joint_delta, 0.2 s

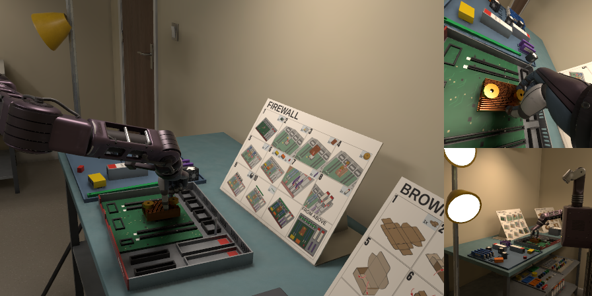R joints 80 106 -98 92 127 -51 -64, 321 -497 56, 0 0 -100, 85 53 0, 24, tips 13 15 104, 13 67 106, 6 37 62, -8 33 56, -18 33 50. Torso joints 647. Base. Camera -355 -1190 554, 74 58 -34, 63 -78 4

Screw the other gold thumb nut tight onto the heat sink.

R501488502486501498500498t500500500i500495499m500500500r500501499l500500500 B500500500
